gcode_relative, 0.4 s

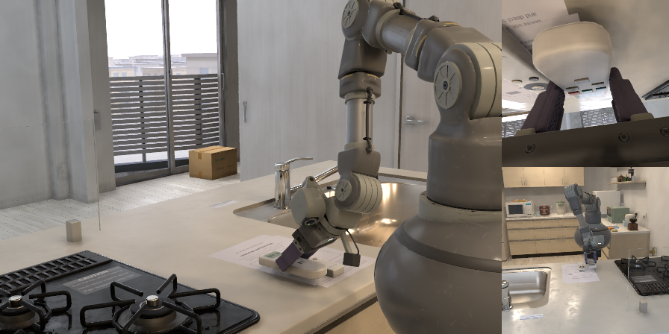R 437 -84 41, 69 0 -73, -1 100 0, 53. Camera -293 851 461, 66 -73 -19, -74 -67 -2

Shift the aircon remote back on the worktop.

G91 G1 X7.8 Y0.4 Z10.9 A0.0 B0.0 C0.0 S43.0
